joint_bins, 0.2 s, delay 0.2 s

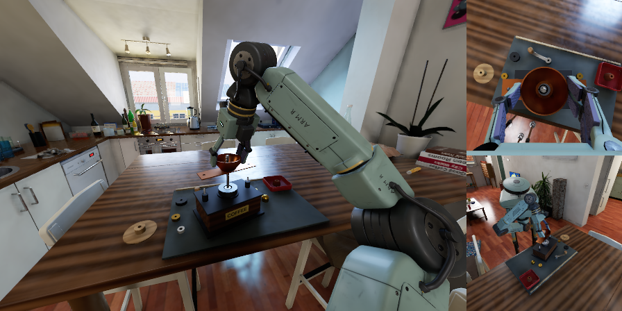R joints 40 114 -42 93 -71 108 26, 655 130 197, 33 30 -90, 68 -73 1, 78. Torso joints 599. Base. Head 13 19. Camera 247 21 352, 92 21 -32, 22 -97 0

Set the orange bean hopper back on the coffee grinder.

129 126 127 132 127 126 129 144 128 128 128 128 128 128
